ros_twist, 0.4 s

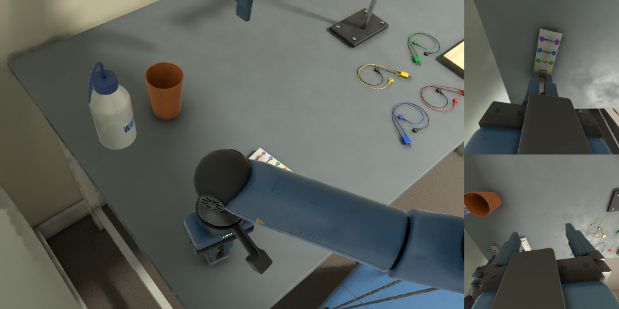R 657 45 223, 0 0 -100, 0 -100 0, 94. L 414 373 27, 0 0 -100, -28 -96 0, 14. Camera 228 581 707, 37 -43 -82, -69 -72 7

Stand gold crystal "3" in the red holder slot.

right_twist: {linear: {x: 0.000, y: 0.000, z: 0.000}, angular: {x: 0.00, y: 0.00, z: 0.00}}
right_gripper: {position: 0.094}
left_twist: {linear: {x: 0.000, y: -0.001, z: -0.005}, angular: {x: 0.00, y: 0.00, z: 0.00}}
left_gripper: {position: 0.011}
